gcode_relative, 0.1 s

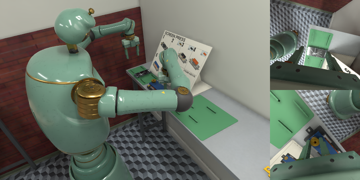R 511 -93 58, 0 0 -100, -88 48 0, 27. L 498 327 137, 0 0 -100, 100 -1 0, 71. Base. Camera 54 -760 646, 30 77 -57, 89 -44 -13

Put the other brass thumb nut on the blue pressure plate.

T1 G91 G1 X0.0 Y0.0 Z0.0 A-0.2 B0.0 C-2.1 S38.2
